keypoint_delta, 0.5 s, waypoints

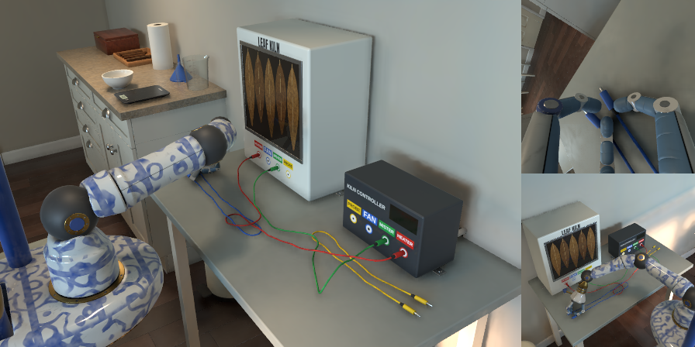R -247 750 1492, -41 80 45, 52 61 -60, 21, tips 0 -19 132, 17 8 132, -16 7 132. Base. Camera 758, -2 46 89, 100 5 0

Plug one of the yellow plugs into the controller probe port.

R500506500505507494490489511t500508500i492497500m507499500 B500500500
